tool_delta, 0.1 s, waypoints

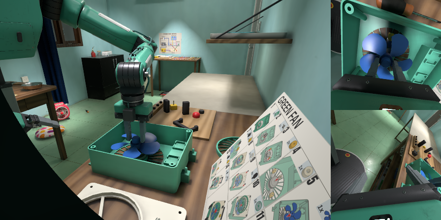R -397 290 511, 28 57 77, 78 -61 17, 110. L -100 310 533, 0 100 -1, 97 -1 -24, 37. Base. Camera 1153, 0 37 93, 100 1 0

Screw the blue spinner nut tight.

R500500500500500500500 L500500500500500500463 B500500500
